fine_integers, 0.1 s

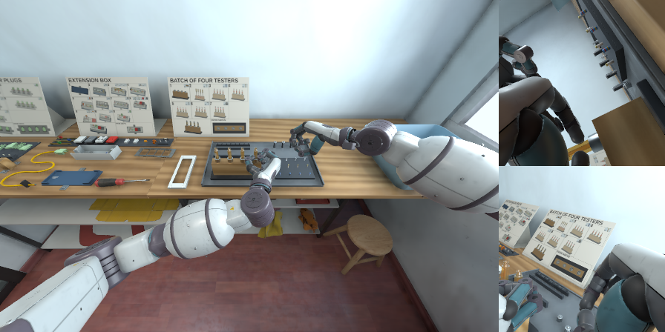R 728 -170 143, 14 52 -84, 84 39 38, 0, tips 25 48 129, 28 67 132, 8 54 90. L 723 -23 122, 88 47 -3, -47 88 -10, 4, tips 24 -40 133, 27 -73 136, 9 -56 79. Base. Head 0 45. Camera 231 0 545, 71 0 -71, 0 -100 0
72772,-17014,14251,-14403,-24973,-8177,0,2523,4811,12928,2808,6735,13152,847,5425,9004,72328,-2268,12225,-4668,15418,3063,446,2388,-3983,13320,2726,-7317,13609,900,-5622,7860,0,0,0,2,7857

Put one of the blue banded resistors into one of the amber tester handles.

72775,-17018,14254,-14404,-24974,-8178,415,2478,3978,13264,2671,7618,13518,842,5451,9275,71628,-2669,12326,-4667,15415,3063,1162,2388,-3583,13320,2647,-8005,13511,900,-5422,8760,9,5,-4,-2,7856
